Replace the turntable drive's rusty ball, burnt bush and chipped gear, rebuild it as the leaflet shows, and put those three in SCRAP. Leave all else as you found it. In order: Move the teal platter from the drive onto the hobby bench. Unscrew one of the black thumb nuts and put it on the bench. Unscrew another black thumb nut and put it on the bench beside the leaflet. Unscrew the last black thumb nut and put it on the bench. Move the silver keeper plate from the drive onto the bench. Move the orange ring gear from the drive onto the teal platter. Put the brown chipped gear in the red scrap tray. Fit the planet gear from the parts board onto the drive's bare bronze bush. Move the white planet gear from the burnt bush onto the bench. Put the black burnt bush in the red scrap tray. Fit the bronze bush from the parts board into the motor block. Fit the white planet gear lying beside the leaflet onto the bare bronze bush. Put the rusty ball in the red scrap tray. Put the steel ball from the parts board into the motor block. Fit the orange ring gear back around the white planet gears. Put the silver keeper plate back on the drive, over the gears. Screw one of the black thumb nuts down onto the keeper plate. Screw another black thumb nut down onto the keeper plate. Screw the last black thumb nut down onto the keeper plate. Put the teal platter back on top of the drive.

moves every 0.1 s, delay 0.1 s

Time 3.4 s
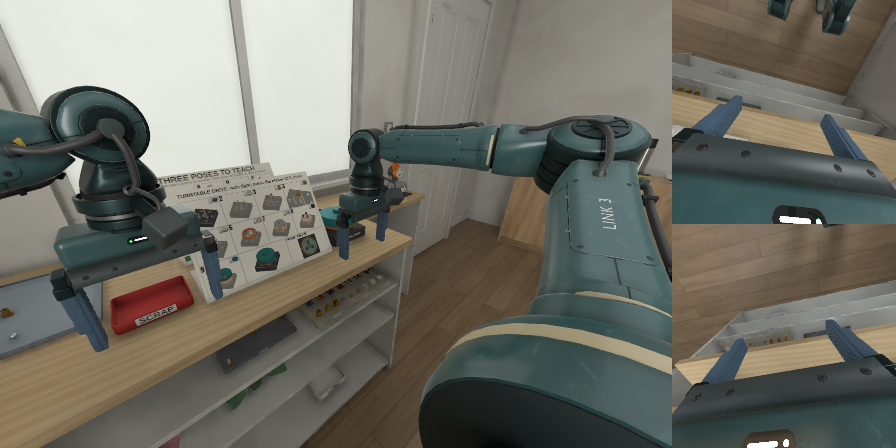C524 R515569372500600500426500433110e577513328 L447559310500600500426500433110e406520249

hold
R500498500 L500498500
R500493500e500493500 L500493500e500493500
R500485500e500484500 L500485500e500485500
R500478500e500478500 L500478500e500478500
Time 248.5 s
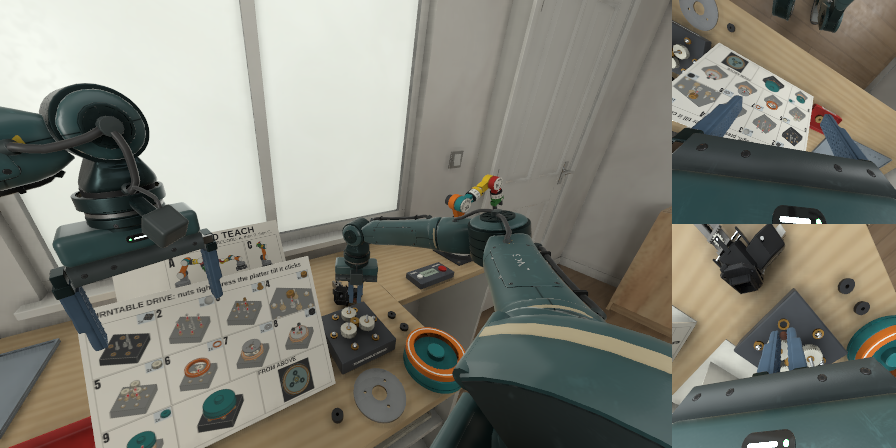C524 R514620390500600500600500493011e569547341 L447559310500600500426500433110e407520249

R491464463e516487492
R488465450499501500500e519491490
R488467442499502500500
R487468440
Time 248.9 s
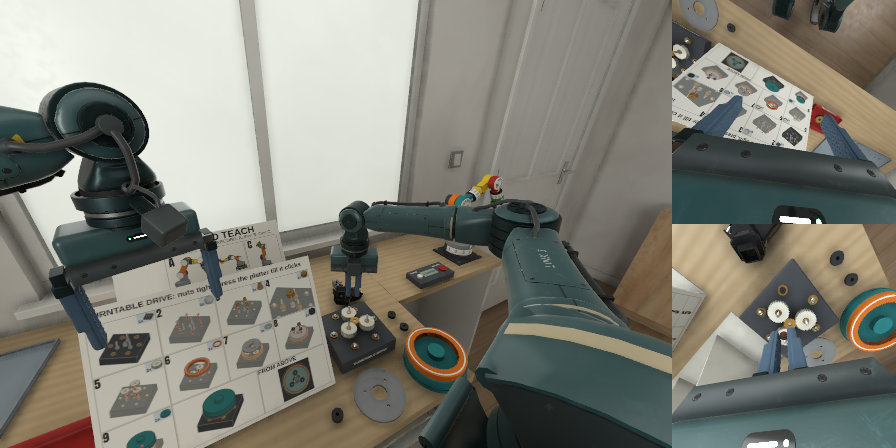C524 R510606376500600501600500493011e575543339 L447558310500600500426500433110e407520249

R486470439
R486474440499501500500
R489488451499502500500
R493501465
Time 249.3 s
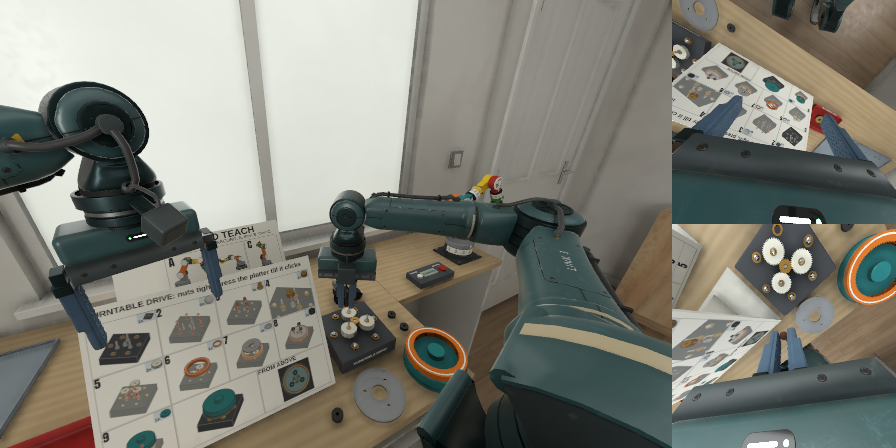C524 R504593349500600501600501491011e579542336 L447558310500600500426500433110e407520249

R496506481
hold
R499500499
hold
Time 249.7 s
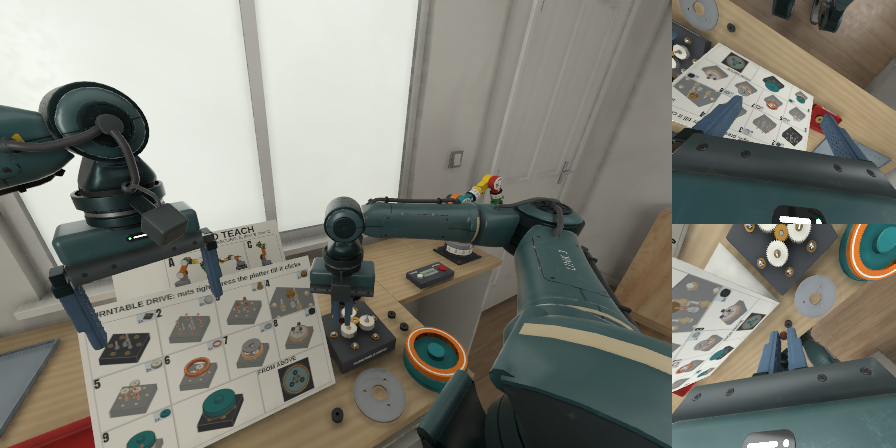C524 R503594342500600500599500490011e578542337 L447558310500600500426500433110e407520249

hold
B501502501
B502505502
B504508503
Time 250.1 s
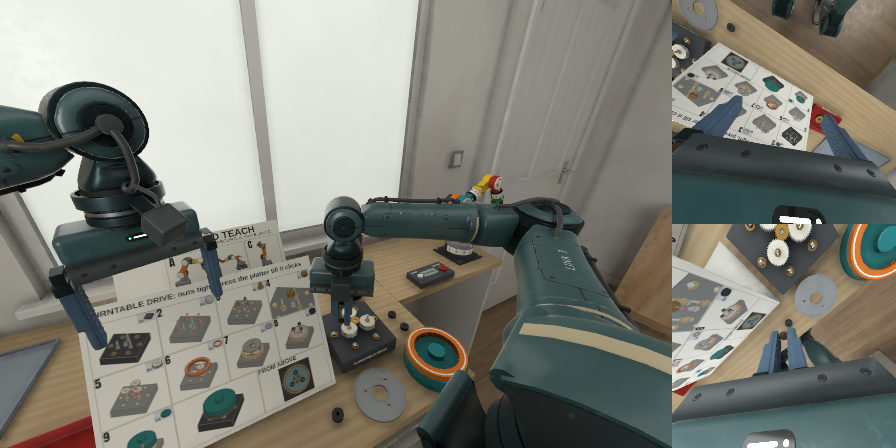C524 R503594342500600500599500490011e578542337 L447558310500600500426500433110e406520249

B505512505
B507516506
B509519508
B510522509
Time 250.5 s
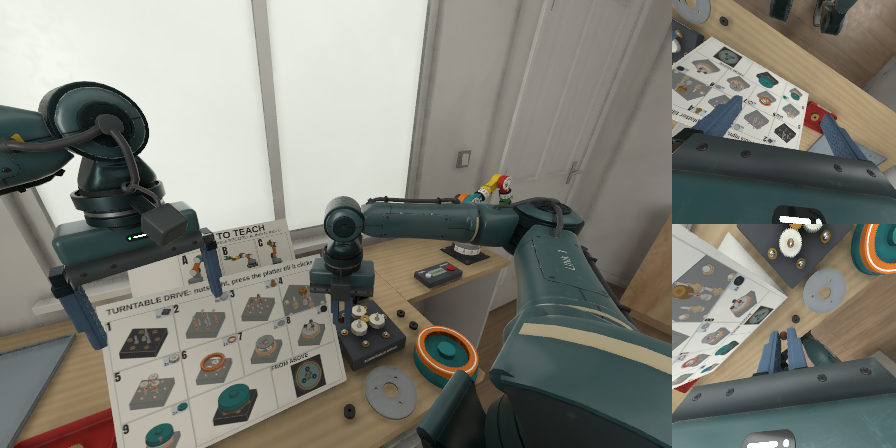C524 R503594342500600500599500490011e578542337 L447558310500600500426500433110e406520249

B511526510
B513529511
B514531513
B515533514
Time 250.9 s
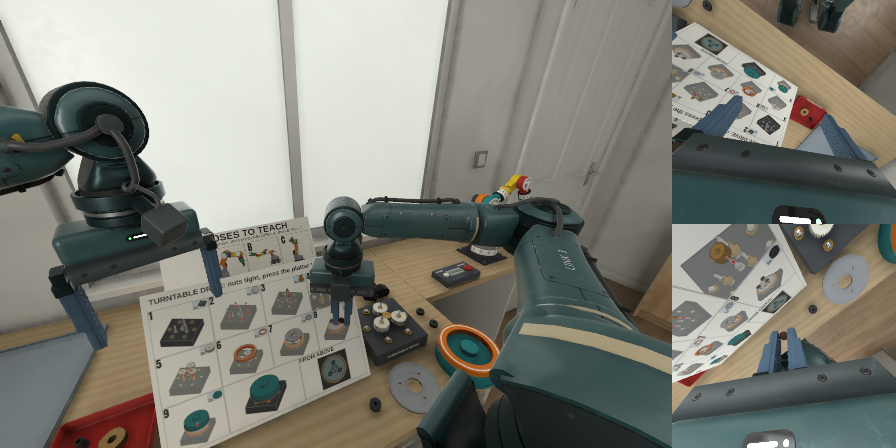C524 R503594342500600500599500490011e580542337 L447558310500600500426500433110e408520250

B515535514
B516538514
B517539515
B518540516
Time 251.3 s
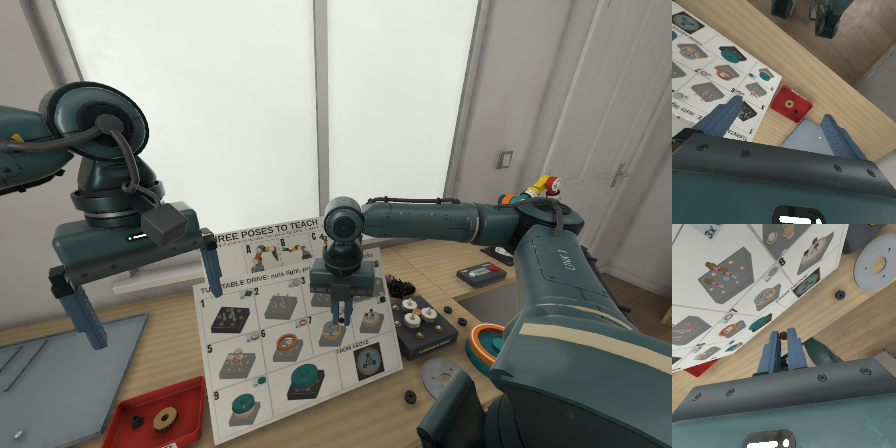C524 R503594342500600500599500490011e581542337 L447558310500600500426500433110e409520250

B518540517
B518541517
B518541516
B518541516
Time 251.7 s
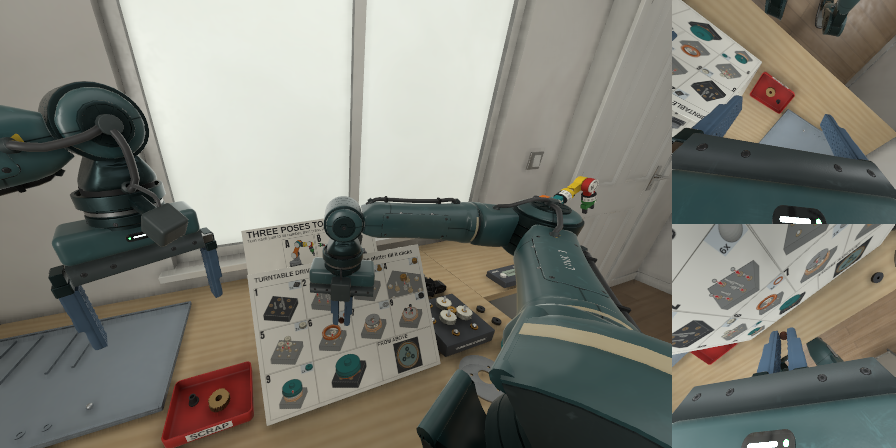C524 R503594342500600500599500490011e578542337 L447558310500600500426500433110e407520249

B517540516
B517539516
B516538515
B516536514
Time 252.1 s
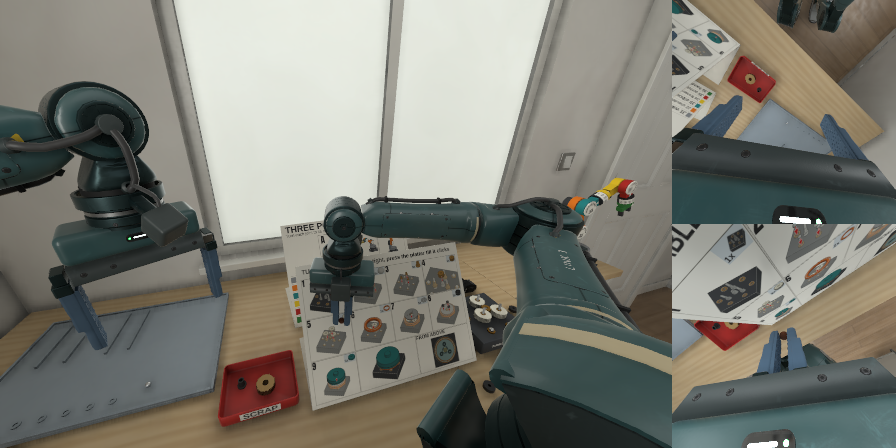C524 R503594342500600500599500490011e578542337 L447558310500600500426500433110e407520249

B515534514
B514531513
B513529512
B512526510
